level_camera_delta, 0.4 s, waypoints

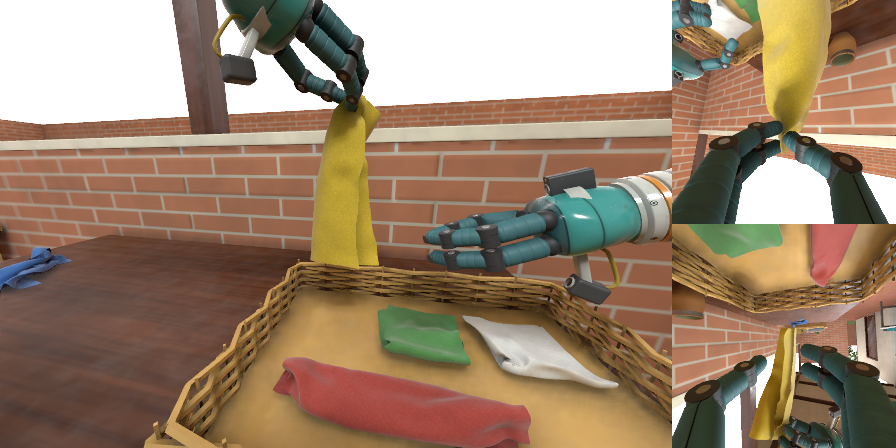R 128 85 256, -86 31 40, -42 1 -91, 36, tips 0 -27 146, 12 26 147, -12 26 147. L 12 -88 316, 65 47 59, -67 0 74, 0, tips 0 8 144, 12 -9 146, -12 -8 146. Base. Head 14 14. Camera 284, 0 25 97, 100 0 0

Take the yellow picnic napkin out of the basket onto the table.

R501500500501499500501t500500500i500499500m500500500 L502500497500503500500t500491496i500509496m500508497 B500500500 E500500
